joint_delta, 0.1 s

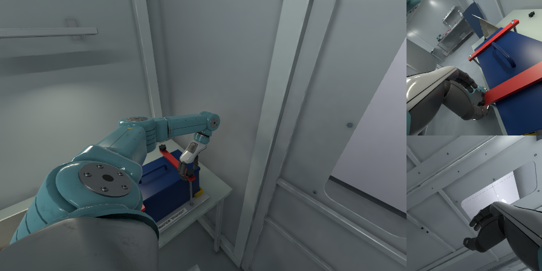R joints -12 30 23 131 15 -57 5, 432 -444 1026, 43 -31 -85, 89 -2 46, 30, tips 15 24 124, 21 69 125, 4 69 125. L joints 53 67 -57 65 88 -115 -165, 328 540 948, 0 0 -100, 94 33 0, 50, tips 16 -14 124, 21 -79 125, 4 -78 125. Torso joints 383. Base. Head 57 33. Camera 93 75 1460, 46 70 -54, 84 -54 0

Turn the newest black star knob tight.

Rt500500500m500499500 L500500500500500500500502t499501500i500500500m500498500 B500500500
